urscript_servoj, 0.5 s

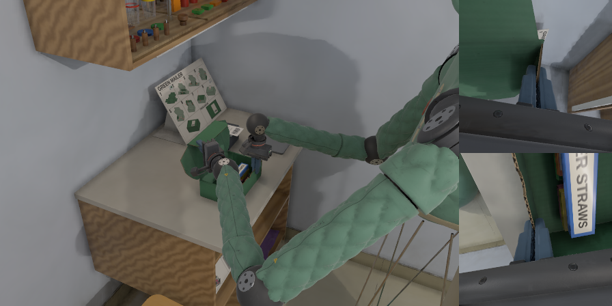R joints 23 21 -31 102 31 -110 125, 705 -148 67, 0 0 -100, 100 2 0, 3. L joints 38 32 -61 99 -32 -22 -8, 873 -4 218, 84 -55 -4, 5 0 100, 2. Torso joints 852. Base. Camera 151 1108 1048, 40 -74 -55, -88 -48 1
servoj([0.3955, 0.3596, -0.5466, 1.7870, 0.5335, -1.9157, 2.1778]) # right
rq_move(249) # right
servoj([0.6697, 0.5594, -1.0718, 1.7221, -0.5652, -0.3808, -0.1420]) # left
rq_move(250) # left
set_torso([0.852])
set_base([0.000, 0.000, 0.0000])

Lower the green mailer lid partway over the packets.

servoj([0.3973, 0.3600, -0.5485, 1.7855, 0.5348, -1.9179, 2.1745]) # right
rq_move(255) # right
servoj([0.9742, 0.6757, -1.3427, 1.8675, 0.2263, -0.6127, -0.2962]) # left
rq_move(254) # left
